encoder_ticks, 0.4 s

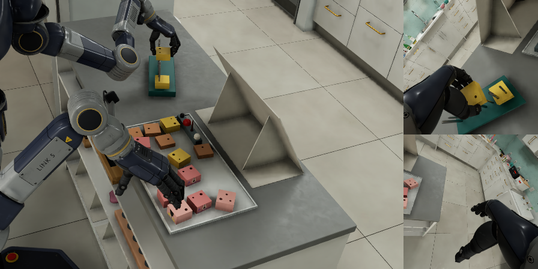R joints 71 90 -47 97 79 -98 20, 468 -363 361, 0 0 -100, 100 0 0, 96, tips 15 -12 123, 21 106 124, 4 106 125, -13 107 122, -28 104 102. L joints 24 66 63 73 -20 -99 -75, 455 579 137, 1 0 -100, -100 -5 -1, 47, tips 15 -15 125, 21 -77 125, 4 -77 125, -13 -77 122, -28 -74 109. Torso joints 613. Base. Camera 505 -1142 1151, 6 78 -63, 100 0 9
2858,3069,1509,3147,2952,931,2278,96,15,-12,123,21,106,124,4,106,125,-13,107,122,-28,104,102,2321,2794,2762,2874,1824,927,1200,47,15,-15,125,21,-77,125,4,-77,125,-13,-77,122,-28,-74,109,613,0,0,2048

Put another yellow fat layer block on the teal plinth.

2858,3069,1509,3147,2952,931,2278,96,15,-12,123,21,106,124,4,106,125,-13,107,122,-28,104,102,2318,2732,2787,2849,1868,992,1179,32,15,-30,123,21,-70,124,4,-73,124,-13,-74,122,-28,-74,109,613,0,0,2048
